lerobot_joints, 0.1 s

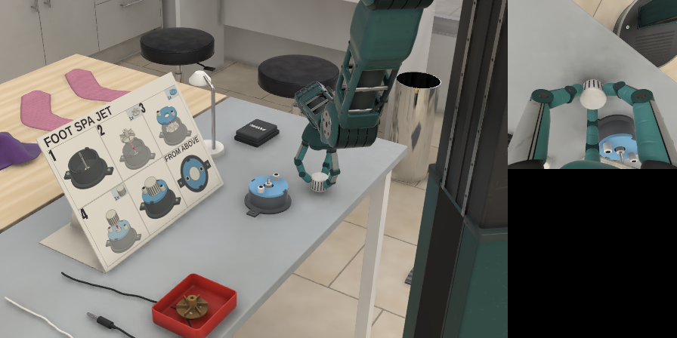R joints 88 19 64 -31 -55 -127, 51 -456 36, 0 0 -100, 62 78 0, 37, tips 0 -25 152, 24 14 152, -24 14 152. Torso joints 811. Base. Camera 438 982 899, -13 -86 -50, -99 14 2
{"j1.pos": 87.8, "j2.pos": 19.0, "j3.pos": 64.0, "j4.pos": -31.0, "j5.pos": -54.6, "j6.pos": -127.4, "grip.pos": 25, "thumb_x.pos": 0.0, "thumb_y.pos": -25.4, "thumb_z.pos": 152.5, "index_x.pos": 23.7, "index_y.pos": 13.7, "index_z.pos": 152.1, "middle_x.pos": -23.8, "middle_y.pos": 13.8, "middle_z.pos": 152.3, "t1.pos": 810.9, "forward.pos": 0.0, "left.pos": 0.0, "turn_left.pos": 0.0}

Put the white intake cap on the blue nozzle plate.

{"j1.pos": 87.8, "j2.pos": 17.9, "j3.pos": 71.9, "j4.pos": -28.8, "j5.pos": -60.6, "j6.pos": -131.5, "grip.pos": 15, "thumb_x.pos": 0.0, "thumb_y.pos": -17.2, "thumb_z.pos": 149.5, "index_x.pos": 15.3, "index_y.pos": 9.0, "index_z.pos": 148.8, "middle_x.pos": -14.0, "middle_y.pos": 7.9, "middle_z.pos": 148.8, "t1.pos": 811.0, "forward.pos": -0.2, "left.pos": 0.0, "turn_left.pos": 0.0}
